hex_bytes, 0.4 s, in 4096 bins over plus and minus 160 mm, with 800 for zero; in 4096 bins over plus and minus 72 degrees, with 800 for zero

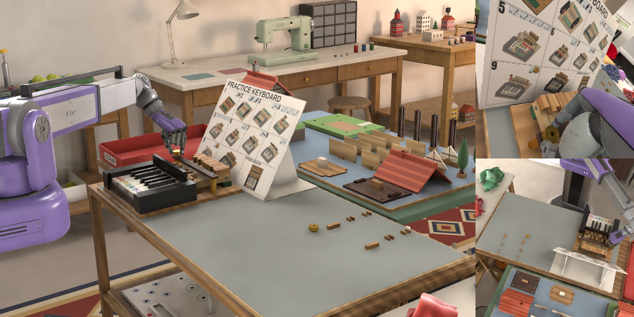R -212 619 1972, 0 100 1, 94 1 -34, 3, tips 16 31 122, 15 64 122, 7 32 70, -8 29 64, -17 31 56. Base. Camera 714, -1 31 95, 100 4 0

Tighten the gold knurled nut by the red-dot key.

7FD7FF7FD7FF7FCBCAFFF800800800800800800800800800800800800800800800800800800
